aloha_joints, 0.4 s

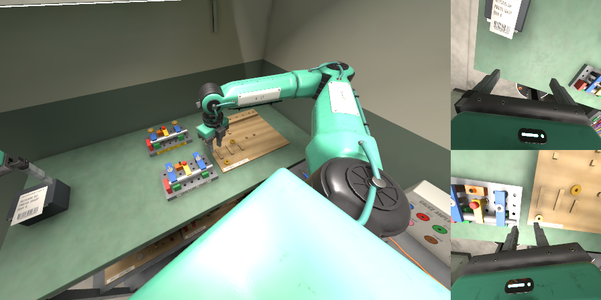R joints 96 64 -97 127 -89 87 -124, 456 -281 999, 0 0 -100, 11 -99 0, 34. L joints 98 48 -87 105 -82 98 -123, 566 238 1093, 0 0 -100, 0 -100 0, 110. Torso joints 651. Base. Head -40 48. Camera 116 -51 1439, 51 -43 -75, -64 -77 0
[1.714, 0.845, -1.514, 1.834, -1.437, 1.702, -2.141, 1.00, 1.678, 1.114, -1.701, 2.212, -1.559, 1.512, -2.157, 0.31, 0.651, 0.000, 0.000, 0.000, -0.695, 0.843]

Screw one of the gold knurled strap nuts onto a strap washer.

[1.713, 0.844, -1.514, 1.832, -1.437, 1.703, -2.142, 1.00, 1.590, 1.235, -1.745, 2.247, -1.666, 1.449, -2.445, 0.31, 0.651, 0.000, 0.000, 0.000, -0.694, 0.843]
